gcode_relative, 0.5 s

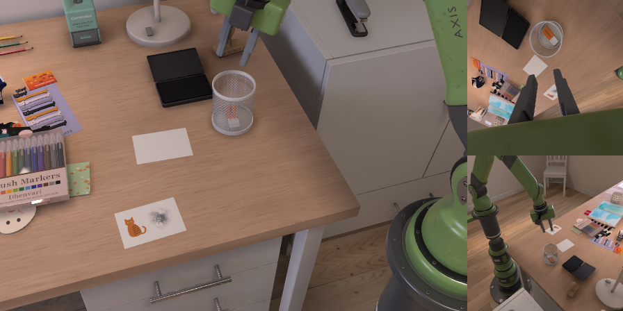R 437 150 193, 11 18 -98, -60 -77 -21, 31. Camera -241 394 759, 62 -23 -75, -32 -95 3

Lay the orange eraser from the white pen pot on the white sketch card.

G91 G1 X25.7 Y-15.5 Z-32.2 A-7.9 B3.4 C18.5 S31.0
